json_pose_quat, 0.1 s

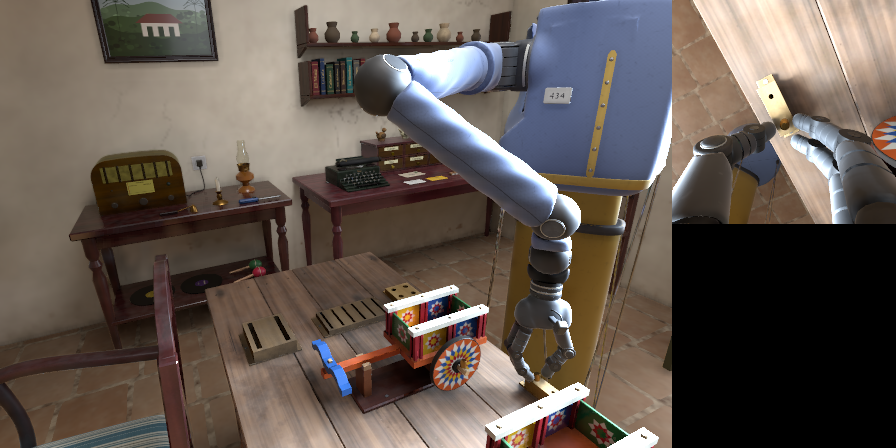R 572 32 55, 10 5 -99, 48 -88 1, 20, tips 0 -22 177, 15 21 179, -15 20 178. Base. Camera 1398 92 676, -76 -54 -34, -57 82 -4
{"arm": {"position": [0.572, 0.032, 0.055], "rotation": [0.010, -0.967, -0.248, -0.052], "gripper": 0.020, "thumb": [0.000, -0.022, 0.177], "index": [0.015, 0.021, 0.179], "middle": [-0.015, 0.020, 0.178]}, "base": [0.000, 0.000, 0.000]}

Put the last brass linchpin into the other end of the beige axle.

{"arm": {"position": [0.572, 0.032, 0.056], "rotation": [0.011, -0.967, -0.248, -0.053], "gripper": 0.014, "thumb": [0.000, -0.017, 0.177], "index": [0.015, 0.016, 0.179], "middle": [-0.015, 0.016, 0.178]}}
